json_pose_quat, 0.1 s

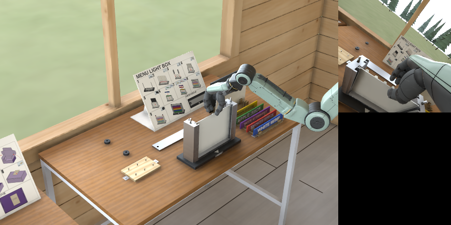R 529 -476 229, 5 -7 -100, 27 -96 8, 23, tips 20 35 149, 31 77 150, 8 77 150, -14 49 79. Base. Camera 1550 1085 1344, -39 -76 -52, -89 46 -1
{"arm": {"position": [0.529, -0.476, 0.229], "rotation": [0.039, 0.990, 0.136, 0.020], "gripper": 0.023, "thumb": [0.020, 0.035, 0.149], "index": [0.031, 0.077, 0.150], "middle": [0.008, 0.077, 0.150], "ring": [-0.014, 0.049, 0.079]}, "base": [0.000, 0.000, 0.000]}

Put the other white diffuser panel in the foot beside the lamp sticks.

{"arm": {"position": [0.516, -0.487, 0.248], "rotation": [0.039, 0.990, 0.136, 0.019]}}
